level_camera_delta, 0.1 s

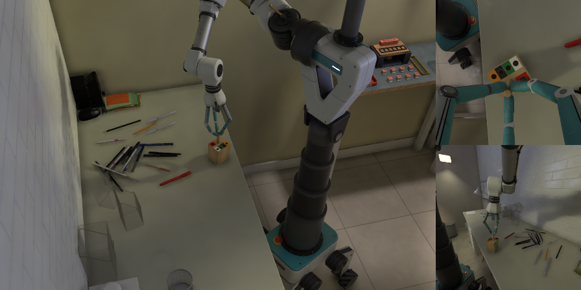R 8 1410 1420, 10 99 -12, -94 13 33, 7, tips 0 -9 200, 7 4 200, -11 7 200. Base. Camera 1554, 0 72 69, 100 0 0

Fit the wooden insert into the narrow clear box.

R500476499500500500493t500508497i493496497m509493496 B500500500
